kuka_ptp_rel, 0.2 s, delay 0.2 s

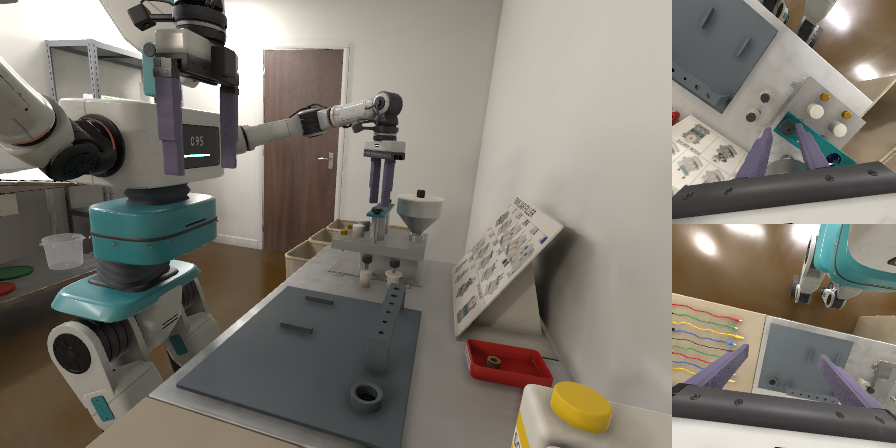R joints 144 55 -105 112 129 -107 58, 330 -251 347, 0 0 -100, 0 100 0, 128. L joints 110 36 -98 71 -76 98 -103, 550 250 231, 0 0 -100, -66 75 0, 43. Torso joints 351. Base. Camera 637 -724 394, -20 95 -24, 97 22 6

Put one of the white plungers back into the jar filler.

R: PTP_REL {A1 0.07, A2 -0.20, A3 0.06, A4 -0.01, A5 0.12, A6 0.01, A7 0.17}
L: PTP_REL {A1 -3.26, A2 -7.25, A3 -1.02, A4 -8.73, A5 -0.26, A6 -2.82, A7 10.67}
